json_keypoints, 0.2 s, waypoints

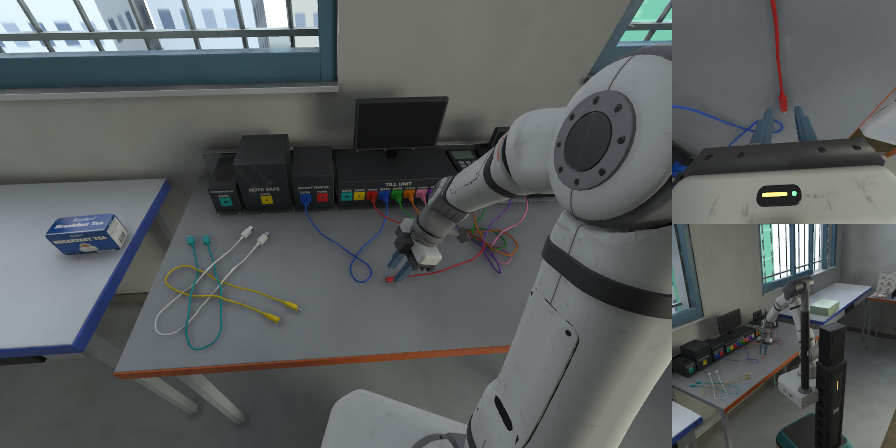R 418 156 41, -16 30 -94, -88 -48 0, 30. Base. Head 17 46. Camera 0 174 603, 66 21 -72, 30 -95 0
{"arm": {"points": [437.5, 119.7, 153.4, 439.5, 168.0, 40.8, 395.9, 144.1, 40.7]}, "base": [0.0, 0.0, 0.000], "head": [0.304, 0.800]}

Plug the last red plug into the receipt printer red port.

{"arm": {"points": [437.7, 118.3, 132.0, 439.9, 167.0, 19.6, 396.3, 143.2, 19.4]}, "base": [0.1, 0.0, 0.000]}
